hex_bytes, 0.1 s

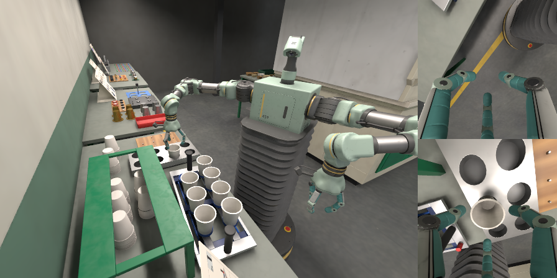R -194 573 957, 0 100 0, 43 0 90, 87, tips 0 -52 146, 45 26 146, -45 26 147. L 385 515 461, 0 100 0, -5 0 100, 48, tips 0 32 146, 27 -16 147, -28 -16 147. Base. Camera 708, 1 49 87, 100 -2 0

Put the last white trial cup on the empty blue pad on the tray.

80380084F80080080061C800800800800800800800800800800800800800800800AA5800800800800800800800800800800800800
